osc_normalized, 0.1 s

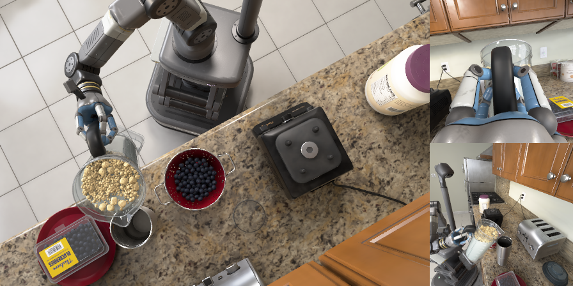R 434 -78 279, 73 56 40, 61 -28 -74, 0, tips 0 -8 118, 7 0 117, 0 5 117, -4 0 117. Camera 466 172 1149, -12 -1 -99, -28 96 2

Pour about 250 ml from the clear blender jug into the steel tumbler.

[0.003, 0.001, 0.003, -0.007, 0.017, -0.006, 1.00, 0.000, 0.000, 0.000, 0.000, 0.000, 0.000, 0.000, 0.000, 0.000, 0.000, 0.000, 0.000]
